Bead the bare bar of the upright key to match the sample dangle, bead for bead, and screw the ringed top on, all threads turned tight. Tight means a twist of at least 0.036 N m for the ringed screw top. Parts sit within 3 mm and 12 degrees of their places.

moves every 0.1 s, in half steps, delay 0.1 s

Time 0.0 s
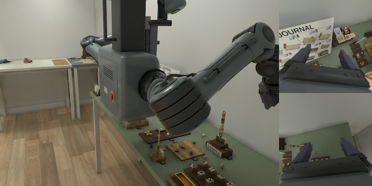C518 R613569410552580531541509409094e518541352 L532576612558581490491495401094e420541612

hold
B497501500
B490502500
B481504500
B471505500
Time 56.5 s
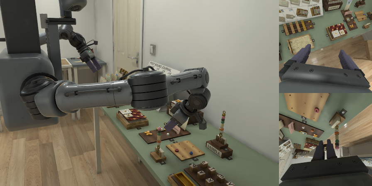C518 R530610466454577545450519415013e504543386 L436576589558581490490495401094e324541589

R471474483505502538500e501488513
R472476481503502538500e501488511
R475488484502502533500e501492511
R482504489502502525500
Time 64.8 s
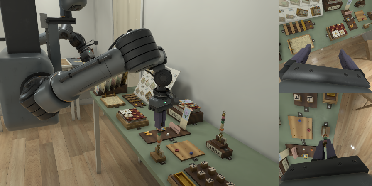C518 R522608461500600500414500449013e498521393 L436576589558581490490495401094e324541589

R500500502500602500500
R500500500500602500500e504506501
R500502500500602500500e498498501
R500500500500600500500e495492503
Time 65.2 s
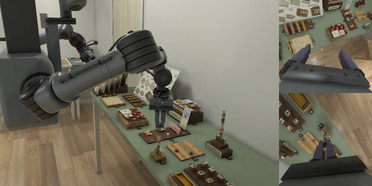C518 R522608461500600500403500525013e498520393 L436576589558581490490495401094e324541589

R500500500500600500500
R500500500500600500500
R500500500500590500500e505510497
R500500500500576500500
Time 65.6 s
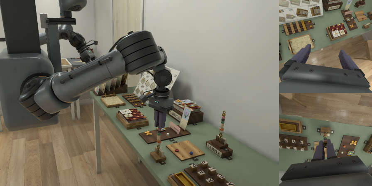C518 R522608461500600500439500579013e498522393 L436576589558581490490495401094e324541589

R500500500500544500500
R500500500500514500500
hold
hold
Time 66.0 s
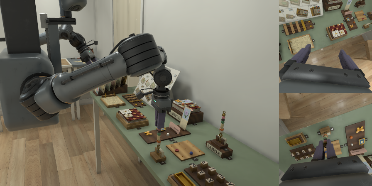C518 R522608461500600500471500596013e499523393 L436576589558581490490495401094e324541589

R500500500500500500510
R500500500500500500508
hold
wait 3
R500500500500494500500
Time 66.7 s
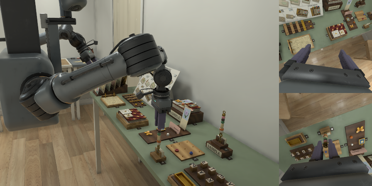C518 R522608461500600500471500596021e499523393 L436576589558581490490495401094e324541589

R500500500500468500500
R500500500500438500500e495490503
R500500500500414500500
R500500500500402500500e493484504
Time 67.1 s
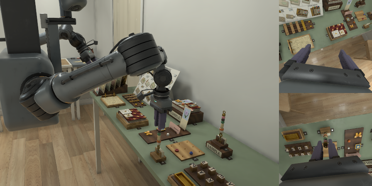C518 R522608461500600500442500581021e498521393 L436576589558581490490495401094e324541589

R500500500500398500500
R500500502500398500500
R498500500500398500500e492484506
R500498500500396500500
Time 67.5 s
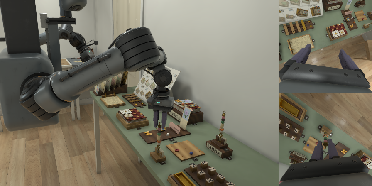C518 R522608461500600500401500517021e496518394 L436576589558581490490495401094e324541589

R500500500500398500500
R500500500500398500500e490482508
R500500500500398500500e495490505
R500500500500398500500
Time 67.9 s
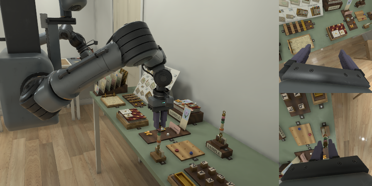C518 R522608461500600500413500451021e495515395 L436576589558581490490495401094e324541589

R500500500500398500500
R500498500500396500500e500502500
R500500500500396500500
R500500500500398500500
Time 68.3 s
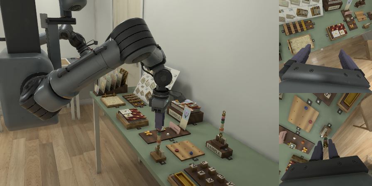C518 R522608461500600500484500401021e495515395 L436576589558581490490495401094e324541589

R500498500500398500500e502502499
R500500500500398500500
R500500500500398500500
R500500500500398500500e503508497
